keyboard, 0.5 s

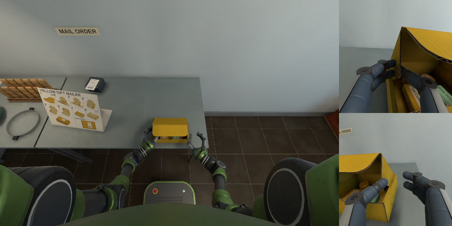R 163 893 346, -19 5 98, 98 -2 19, 31, tips 0 -25 145, 12 23 146, -12 23 147. L -114 916 398, 20 6 98, 98 0 -20, 0, tips 0 8 143, 12 -6 144, -12 -7 144. Base. Head 0 60. Camera 1036, 0 87 50, 100 0 0

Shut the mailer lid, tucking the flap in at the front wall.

R> d2 r50 w7 k4 q17 l16 z15 thumb 0 -3 0 index 0 2 0 middle 0 2 0
